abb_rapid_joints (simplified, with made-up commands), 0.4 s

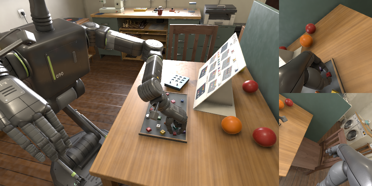R joints 104 73 -56 127 -96 98 -128, 410 -294 288, 0 0 -100, 100 0 0, 96, tips 15 -12 123, 21 106 124, 4 106 125, -13 107 122, -28 104 102. L joints 85 19 -87 88 40 -89 92, 593 61 25, 0 0 -100, -93 -38 0, 5, tips 15 -33 125, 15 -62 126, 6 -44 74, -10 -40 66, -21 -39 60. Torso joints 189. Camera 704 -387 560, -42 68 -60, 87 50 -4
T_ROB_R: MoveAbsJ [103.7,72.6,-56.2,127.4,-95.5,97.8,-128.4], v10, fine, tool0;
T_ROB_R: g_MoveTo 96.0;
T_ROB_R: Set_thumb [14.9,-12.0,123.1];
T_ROB_R: Set_index [21.1,105.6,124.2];
T_ROB_R: Set_middle [3.9,106.3,125.3];
T_ROB_R: Set_ring [-12.5,106.7,121.6];
T_ROB_R: Set_little [-28.1,104.4,102.2];
T_ROB_L: MoveAbsJ [85.3,19.1,-87.5,87.9,40.2,-88.5,92.5], v10, fine, tool0;
T_ROB_L: g_MoveTo 5.2;
T_ROB_L: Set_thumb [14.6,-32.5,124.8];
T_ROB_L: Set_index [15.3,-61.8,125.6];
T_ROB_L: Set_middle [6.2,-43.6,74.3];
T_ROB_L: Set_ring [-9.7,-40.4,66.2];
T_ROB_L: Set_little [-21.3,-39.2,59.8];
Set_torso [189.4];

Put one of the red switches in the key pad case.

T_ROB_L: g_MoveTo 0.0;
T_ROB_L: Set_thumb [14.6,-37.3,124.5];
T_ROB_L: Set_index [15.5,-57.3,125.4];
T_ROB_L: Set_middle [6.1,-43.5,73.6];
T_ROB_L: Set_ring [-9.7,-40.5,66.3];
T_ROB_L: Set_little [-21.1,-39.2,59.9];
